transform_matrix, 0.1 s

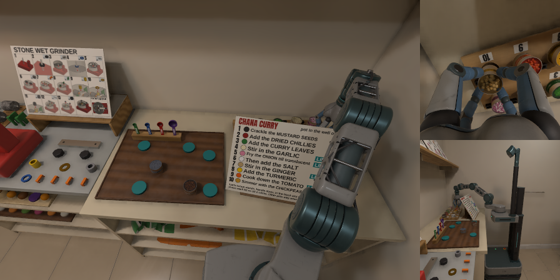R 671 -302 946, 1 0 -100, 83 55 1, 45, tips 0 -31 157, 32 0 158, 0 33 157, -32 0 157. Base. Head 5 48. Camera 19 170 1565, 67 6 -74, 9 -100 0
matrix: -0.552 0.834 0.006 0.671 0.834 0.552 0.000 -0.302 -0.004 0.005 -1.000 0.946; gripper: 0.045; thumb: 0.000 -0.031 0.157; index: 0.032 0.000 0.158; middle: 0.000 0.033 0.157; ring: -0.032 0.000 0.157
base: 0.000 0.000 0.000
head: 0.089 0.837

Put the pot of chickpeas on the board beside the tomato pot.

matrix: -0.552 0.834 0.005 0.671 0.834 0.552 0.009 -0.301 0.004 0.009 -1.000 0.934; gripper: 0.031; thumb: 0.000 -0.017 0.151; index: 0.008 0.000 0.147; middle: 0.000 0.011 0.147; ring: -0.009 0.000 0.147
head: 0.087 0.836
